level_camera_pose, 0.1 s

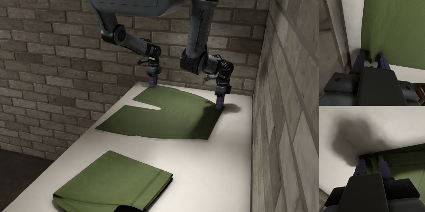R 333 643 1378, 0 100 0, -40 0 -92, 35. L -19 643 1658, 0 100 0, -40 0 -92, 36. Base. Camera 658, 1 43 90, 100 -3 0
R583661595500600500460500408035 L495661664500600500460500408036 B500500500

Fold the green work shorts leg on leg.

R583662593500600500460500408030 L494661663500600500460500408031
